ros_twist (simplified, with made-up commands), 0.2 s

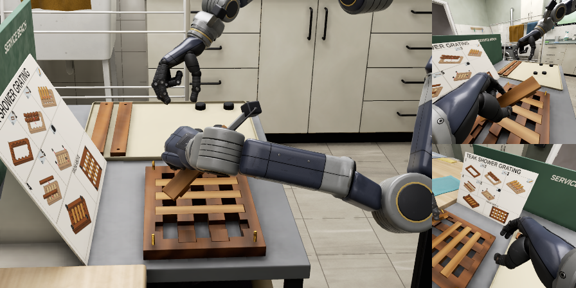R 499 -219 1046, 0 44 -90, 100 0 0, 44, tips 15 17 124, 24 76 126, 7 76 126, -10 40 66, -21 39 60. L 506 36 1007, -31 -57 -76, -59 74 -31, 16, tips 15 -25 124, 15 -68 125, 7 -45 62, -10 -43 56, -22 -42 51. Base. Camera 733 1140 1545, -21 -89 -41, -98 22 2

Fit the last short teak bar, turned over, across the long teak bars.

right_twist: {linear: {x: -0.004, y: -0.108, z: -0.069}, angular: {x: -0.96, y: 0.01, z: 0.02}}
right_gripper: {position: 0.044}
right_thumb: {thumb_x: 0.000, thumb_y: 0.000, thumb_z: 0.000}
right_index: {index_x: 0.000, index_y: 0.000, index_z: 0.000}
right_middle: {middle_x: 0.000, middle_y: 0.000, middle_z: 0.000}
right_ring: {ring_x: 0.000, ring_y: 0.000, ring_z: 0.000}
right_little: {little_x: 0.000, little_y: 0.000, little_z: 0.000}
left_twist: {linear: {x: 0.004, y: 0.051, z: -0.057}, angular: {x: 0.51, y: -0.58, z: -0.73}}
left_gripper: {position: 0.001}
left_thumb: {thumb_x: 0.000, thumb_y: 0.000, thumb_z: 0.000}
left_index: {index_x: 0.000, index_y: 0.000, index_z: 0.000}
left_middle: {middle_x: 0.000, middle_y: 0.000, middle_z: 0.000}
left_ring: {ring_x: 0.000, ring_y: 0.000, ring_z: 0.000}
left_little: {little_x: 0.000, little_y: 0.000, little_z: 0.000}
cmd_vel: {linear: {x: 0.000, y: 0.000}, angular: {z: 0.00}}
